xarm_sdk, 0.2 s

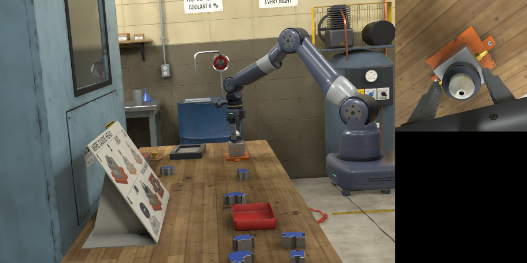R 489 -335 96, 0 0 -100, -34 -94 0, 64. Base. Camera 616 1796 476, 2 -99 -16, -100 -1 -7
arm.set_servo_cartesian([489.1, -335.1, 96.4, -179.8, -0.1, -20.2])
arm.set_gripper_position(495)
base.move(0.0, 0.0, 0.0)

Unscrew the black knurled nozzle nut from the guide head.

arm.set_servo_cartesian([489.6, -334.9, 95.7, -179.8, -0.1, -21.0])
base.move(0.1, 0.1, 0.0)
